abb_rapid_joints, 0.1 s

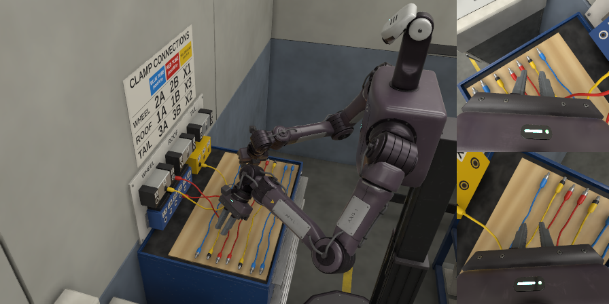R joints 24 20 -44 95 -2 -97 99, 540 -148 81, 34 -37 -86, -83 -56 -9, 24. L joints 18 31 -39 104 2 -98 86, 525 238 101, 36 45 -82, 78 -62 0, 24. Torso joints 945. Base. Camera 233 1131 1085, 23 -78 -58, -96 -29 0
T_ROB_R: MoveAbsJ [23.5,19.6,-43.7,95.0,-2.3,-97.5,98.7], vmax, fine, tool0;
T_ROB_R: g_MoveTo 23.5;
T_ROB_L: MoveAbsJ [18.2,31.3,-39.4,104.5,2.3,-97.7,85.6], vmax, fine, tool0;
T_ROB_L: g_MoveTo 23.7;
Set_torso [944.6];
Set_base [0.0,0.0,0.0];

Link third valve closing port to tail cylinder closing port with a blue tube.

T_ROB_R: MoveAbsJ [25.6,18.7,-42.2,89.4,0.4,-99.7,101.4], vmax, fine, tool0;
T_ROB_L: MoveAbsJ [20.1,30.5,-40.9,99.5,5.2,-99.7,90.6], vmax, fine, tool0;
